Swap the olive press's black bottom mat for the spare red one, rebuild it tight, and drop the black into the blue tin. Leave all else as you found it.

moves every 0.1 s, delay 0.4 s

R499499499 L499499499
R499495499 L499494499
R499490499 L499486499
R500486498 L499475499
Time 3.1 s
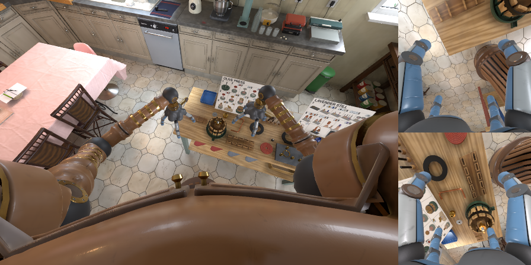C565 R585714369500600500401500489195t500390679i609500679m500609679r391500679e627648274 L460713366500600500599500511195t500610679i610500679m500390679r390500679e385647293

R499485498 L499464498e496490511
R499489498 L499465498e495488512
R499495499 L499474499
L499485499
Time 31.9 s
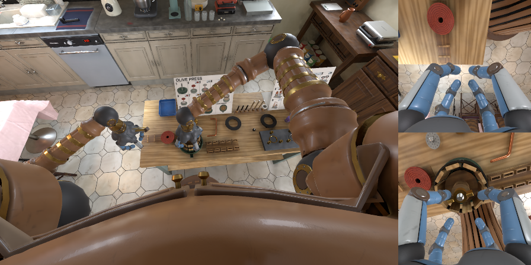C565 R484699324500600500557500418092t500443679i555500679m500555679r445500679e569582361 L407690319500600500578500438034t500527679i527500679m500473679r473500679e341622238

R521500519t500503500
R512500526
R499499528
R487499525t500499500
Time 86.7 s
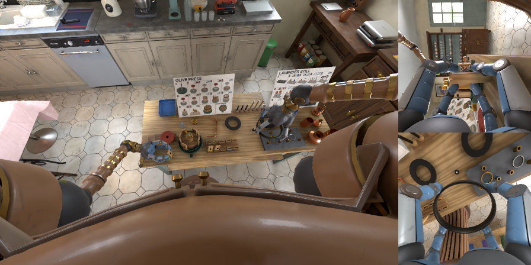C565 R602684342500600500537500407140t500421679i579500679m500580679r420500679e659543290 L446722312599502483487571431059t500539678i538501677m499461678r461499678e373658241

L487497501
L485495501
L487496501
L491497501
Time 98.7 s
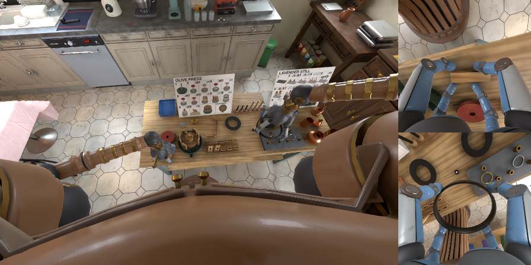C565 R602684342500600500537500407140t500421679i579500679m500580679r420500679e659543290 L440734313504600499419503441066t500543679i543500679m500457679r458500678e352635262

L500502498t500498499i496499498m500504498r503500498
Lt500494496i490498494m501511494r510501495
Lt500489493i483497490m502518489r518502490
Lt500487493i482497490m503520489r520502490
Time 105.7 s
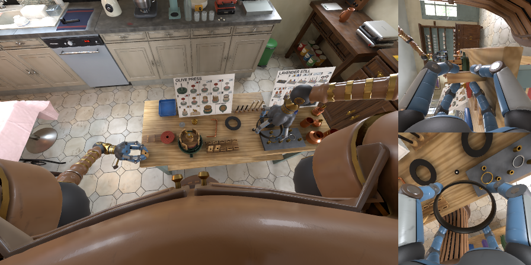C565 R602684342500600500537500407140t500421680i579500679m500581679r420500679e659543290 L405725313599511491486568428043t500532679i532501678m498469678r467499678e360646246

hold
hold
Lt500499500i499499500m502501500r501501500
Lt500501500i499500500m500501500r501500500
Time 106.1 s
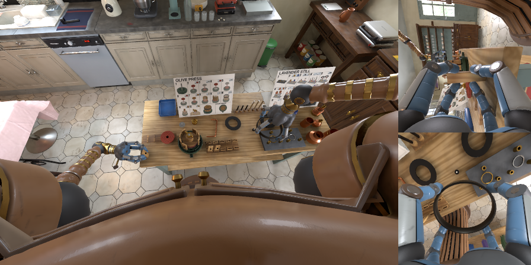C565 R602684342500600500537500407140t500421680i579500679m500581679r420500679e659543290 L406724312599513491484569429043t500532679i532501678m499469678r467499678e359646245

Li501500500m500499500r499500500
Lt500502500i502499500m500498500r498501500
Lt500502500i503499500m501497500r497501500
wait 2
Lt500501500m500498500r501500500
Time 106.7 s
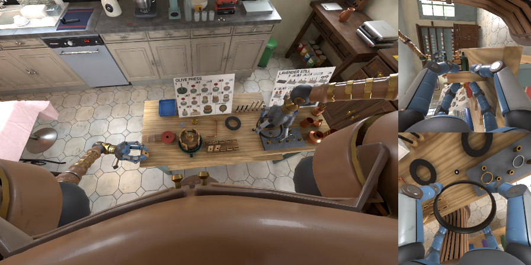C565 R602684342500600500537500407140t500421680i579500679m500581679r420500679e659543290 L406724312599513491484569429044t500533679i532502679m498469679r467499679e359646245

Lt500503500i503499500m501496500r498500500
Lt500503500
hold
Lt500501500
Lt500504500i504500500m500496500r496500500
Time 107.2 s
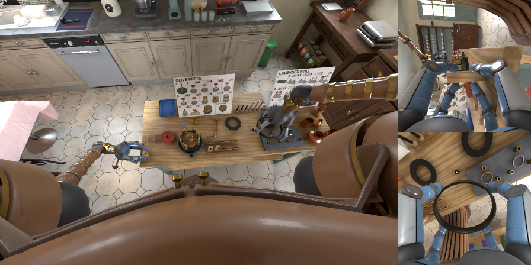C565 R602684342500600500537500407140t500421680i579500679m500581679r420500679e659543290 L406724312599513491484569429050t500535679i535501679m499465679r465499679e359646245

L500498499
L498497499
L494497499
L490496500
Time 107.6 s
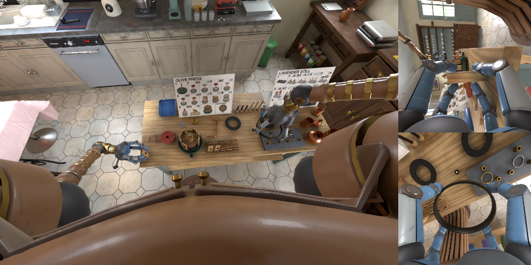C565 R602684342500600500537500407140t500421680i579500679m500581679r420500679e659543290 L406724312599513491484569429056t500538679i538500679m500462679r462499679e359646245

L486494500
L485493501e494493507
L488495501
L494497499
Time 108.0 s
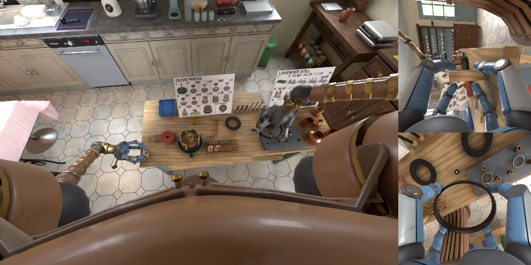C565 R602684342500600500537500407140t500421680i579500679m500581679r420500679e659543290 L404723312599513491484568429063t500541679i541500679m500459679r459499679e359645245

L498498499
hold
hold
hold
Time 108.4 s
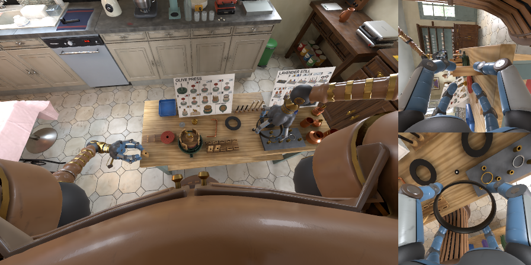C565 R602684342500600500537500407140t500421680i579500679m500581679r420500679e660543290 L398721313599513491484568429063t500541679i541500679m500459679r459499679e357643246

hold
L500493499500500501500
L500487499501500502500t500497500i498500500m500503500r503501500
L499484498501500506500t500491500i492500500m500508500r508501500
L500485498501500511500t500488500i488500500m500512500r512500500e482481478
L501487499502500515500t500489500i488500500m500512500r512500500
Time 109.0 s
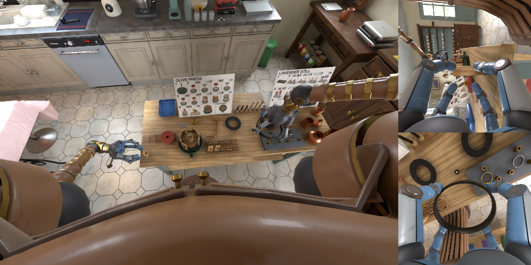C565 R602684342500600500537500407140t500421680i579500679m500581679r420500679e660543290 L398721313599513491484568429063t500541679i541500679m500459679r459499679e357643246

L503489499502500517500t500497499i496500499m500504499r505500499
L503490499502500518500t500497499i496500498m500505498r505500498
L503491498502500519500t500499500i499500500m500501500r501500500e482473483
L504492498502500518500t500497499i496500499m500504499r504500499e483472486
